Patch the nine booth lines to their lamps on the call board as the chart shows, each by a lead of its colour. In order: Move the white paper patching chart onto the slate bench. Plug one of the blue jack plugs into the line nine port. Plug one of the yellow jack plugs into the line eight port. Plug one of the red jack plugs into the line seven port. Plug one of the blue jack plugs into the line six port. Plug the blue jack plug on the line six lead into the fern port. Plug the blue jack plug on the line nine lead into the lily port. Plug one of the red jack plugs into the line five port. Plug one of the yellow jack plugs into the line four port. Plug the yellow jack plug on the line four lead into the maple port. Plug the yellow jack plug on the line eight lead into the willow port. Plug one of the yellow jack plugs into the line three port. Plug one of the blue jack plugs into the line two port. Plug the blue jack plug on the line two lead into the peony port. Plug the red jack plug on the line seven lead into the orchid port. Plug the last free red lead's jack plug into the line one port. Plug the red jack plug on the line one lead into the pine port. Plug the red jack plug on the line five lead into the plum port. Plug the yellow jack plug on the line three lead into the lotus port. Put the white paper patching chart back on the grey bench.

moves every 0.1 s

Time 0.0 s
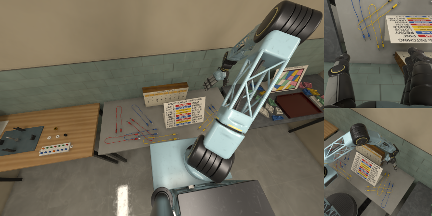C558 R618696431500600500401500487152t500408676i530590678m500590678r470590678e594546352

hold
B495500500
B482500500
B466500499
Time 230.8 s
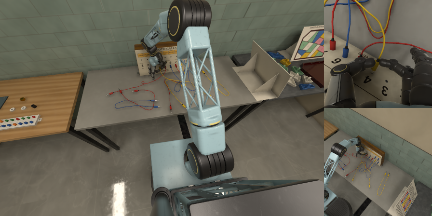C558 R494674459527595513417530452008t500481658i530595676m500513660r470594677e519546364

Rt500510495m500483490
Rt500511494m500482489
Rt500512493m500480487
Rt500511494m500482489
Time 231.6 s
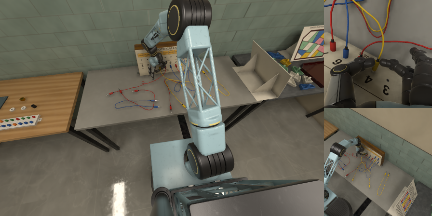C558 R494674458526595516414531458010t500480658i530594676m500514661r470595676e519544362

R502502496509509504500t500499500m500501499
R501503497509509503500t500497500i500502499m500502500r500502499
R501502497506506502500t500494500i500509496m500507500r500508496
Rt500496500i500516492r500519490
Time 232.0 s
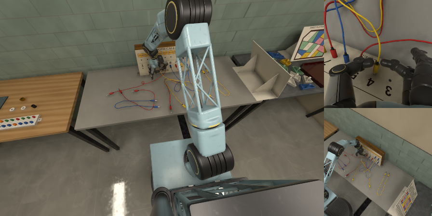C558 R495675457525594523409531471017t500477658i530599674m500517661r470599674e517541358

Rt500498500i500521488m500504500r500520488
Rt500501500i500519488r500519487
Rt500504500i500516488m500498500r500514489
R500500500t500507500m500495499
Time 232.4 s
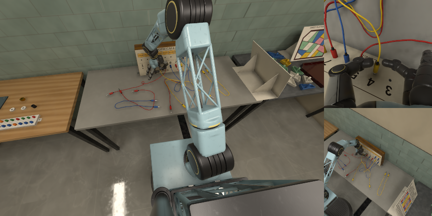C558 R495675457525594523409531471018t500478658i530621660m500519661r470621660e517540358

Rt500506500m500494499
Rm500495500
R500500500t500499500m500495500
Rm500495500
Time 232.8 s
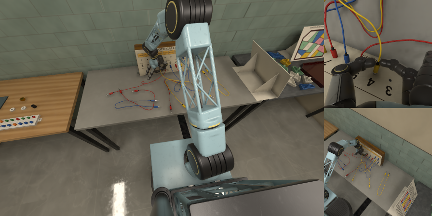C558 R495675457525594523409531471009t500481658i530624657m500513660r470624657e517540358

Rm500495500
Rt500503498i500499501m500496497r500499501
Rt500507497i500495504m500492495r500493506
Rt500509497i500493506m500490494
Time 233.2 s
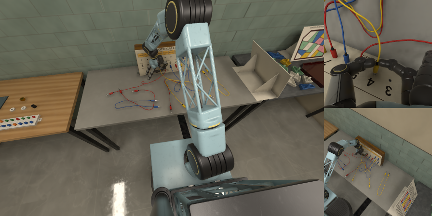C558 R495675457525594523410531471005t500482657i530622660m500510659r470621660e516540358

Rt500508497i500492506r500492506
Rt500508497i500492506m500489494r500492506
R500500501t500509495i500492506m500486492r500492506
Rt500511494i500492505m500484490r500492505
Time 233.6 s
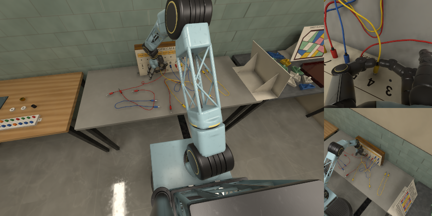C558 R495675457525594523409531471004t500483657i530613667m500510659r470612667e517540358

R499500502t500512494i500492505m500482489r500492505
R499500503500500500500t500513493i500492505m500480487r500492505
R499500505500501500500t500514492i500492505m500478486r500492505
R498500507i500492505r500492505
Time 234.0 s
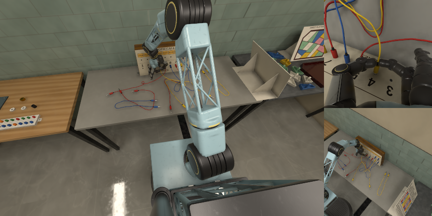C558 R495675458525594523409531472003t500484657i530603673m500510659r470602673e516541359

R498500509i500494503r500494503
R498500510501500500500
R498499511501501501500
R498500509t500513493i500497501r500498501
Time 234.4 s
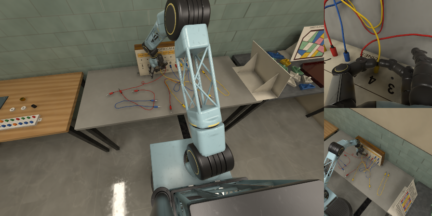C558 R494675461525594524409531474002t500484656i530598675m500510659r470597675e516542360

R498500509
R499500510501500500500
R498500511
R498500513
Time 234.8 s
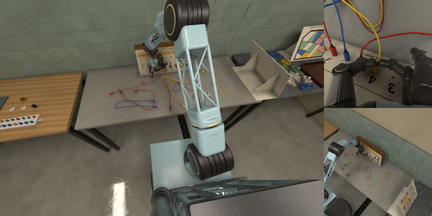C558 R494675462525594525408531474003t500485656i530596676m500510659r470596676e516543361

R498499515500500500500
R500501501
hold
hold
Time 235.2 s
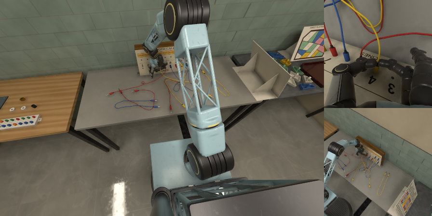C558 R494676461525594525408531475002t500485656i530596676m500510659r470596676e515542359

hold
hold
R500501503t500511494i500502499m500481488r500502499
R500501502t500503498i500513493m500494495r500513492
Rt500493501i500521487m500508500r500517490
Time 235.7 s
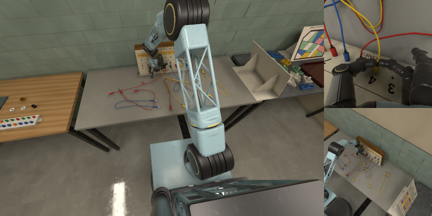C558 R494675461525594525408531475003t500484656i530602673m500510659r470602673e515542359

Rt500490502i500525483m500514501r500522485
Rt500489502i500519487m500515501r500516489
R501500500t500491502r500512491
R500493494t500496501m500504501r500507494
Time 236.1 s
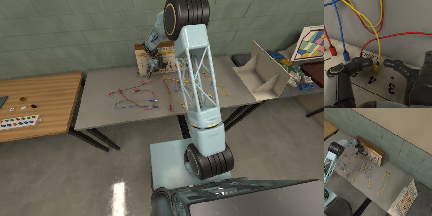C558 R494676461525594525408531474028t500474658i530624657m500525660r470622660e516542360

R500484487500501500500t500499500m500500501
R504474474500503500500t500501500r500502498
R511467463499505501500
R520466453499509501500
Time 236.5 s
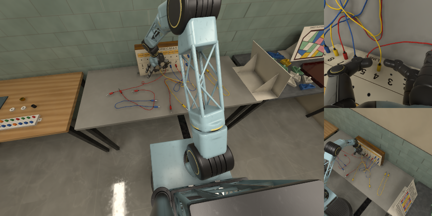C558 R497665449525594523407530479027t500474658i530624657m500524661r470624657e518533351

R528468449498513502500
R535473449498517502500
R542477452498521503500
R548482456498525504500
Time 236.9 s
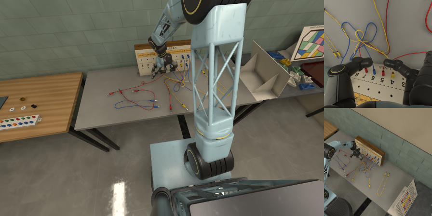C558 R512654428526595516403526503027t500474658i530624657m500524661r470624657e525519334

R553486461498529504500
R559492466498533505500
R561497471498535505500
R563503476499537506500
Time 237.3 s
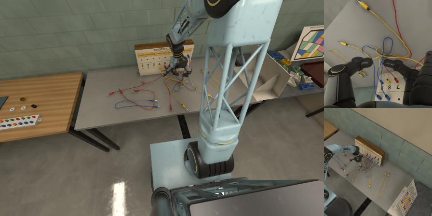C558 R536651414523597504413519546027t500474658i530624657m500524661r470624657e533512324

R561508480501538506500
R560515484502538505500
R558518488502538504500
R556522490503538504500
